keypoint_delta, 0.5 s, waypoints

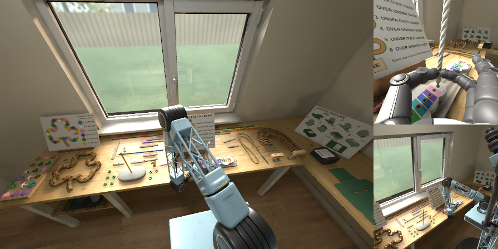R 135 822 564, 69 3 72, 72 0 -69, 1, tips 0 -5 158, 30 94 176, 0 20 160, -30 94 176. Base. Camera 906, 0 65 76, 100 0 0

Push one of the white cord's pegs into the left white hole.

R501507501504500497497500504t500515488i500500500m500475485r500500500 B500500500
